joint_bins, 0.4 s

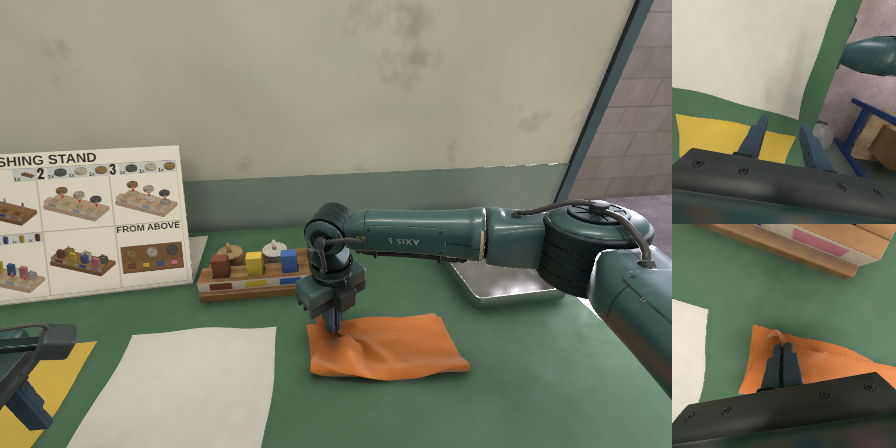R joints 88 17 -98 81 -92 81 34, 498 -42 20, 1 -1 -100, 52 -85 2, 2. L joints 108 82 -105 136 -86 91 -36, 303 306 100, -2 1 -100, -100 -1 2, 44. Torso joints 316. Base. Head -6 31. Camera 119 -9 467, 85 -9 -52, -10 -99 0

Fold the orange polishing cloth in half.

128 126 128 131 127 128 123 0 128 128 128 128 128 128 128 102 128 128 128 128 128 128
